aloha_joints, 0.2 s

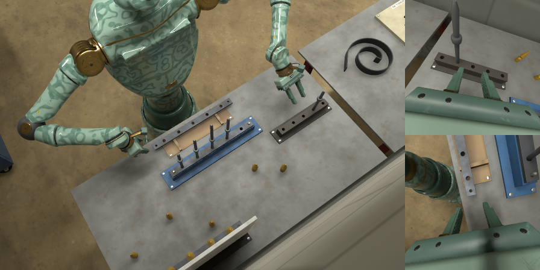R joints 29 72 -48 134 98 -82 -13, 298 -238 90, 0 34 -94, 100 0 0, 47. L joints 46 79 -70 116 30 -50 89, 494 413 113, 76 7 -65, 9 -100 0, 40. Torso joints 388. Base. Camera 868 -253 1394, -33 17 -93, 55 83 -4
[0.803, 1.387, -1.215, 2.030, 0.526, -0.865, 1.554, 0.37, 0.504, 1.258, -0.832, 2.342, 1.711, -1.440, -0.221, 0.43, 0.388, 0.000, 0.000, 0.000]

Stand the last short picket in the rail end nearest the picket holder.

[0.814, 1.358, -1.197, 1.902, 0.566, -0.848, 1.541, 0.37, 0.504, 1.258, -0.833, 2.342, 1.711, -1.441, -0.221, 0.43, 0.388, 0.000, 0.000, 0.000]
